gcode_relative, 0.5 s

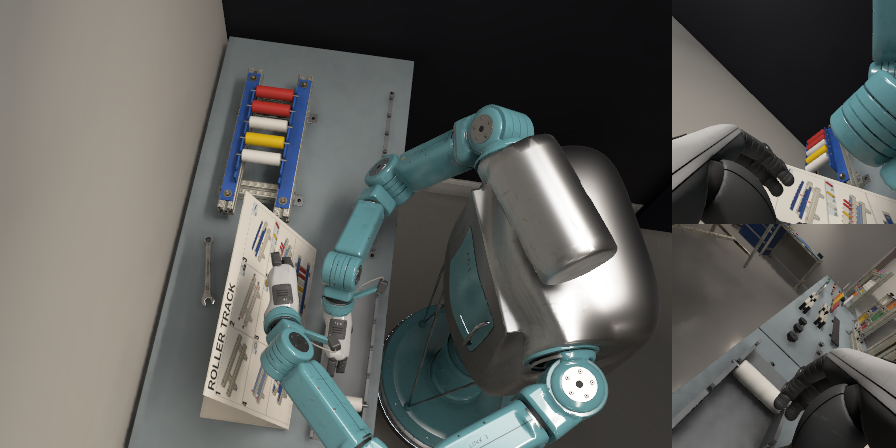R 391 47 873, 1 5 -100, 26 96 5, 38, tips 15 21 124, 21 74 125, 4 74 125. L 489 -58 1067, 2 -42 -91, -1 91 -42, 39, tips 15 -20 124, 21 -74 125, 4 -74 125. Base. Camera 511 419 2365, -10 -41 -91, -99 14 4

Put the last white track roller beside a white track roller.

T1 G91 G1 X7.5 Y76.1 Z-17.6 A4.1 B-1.0 C0.1 S38.3
T2 G91 G1 X0.0 Y0.0 Z0.0 A0.0 B0.0 C0.0 S39.1
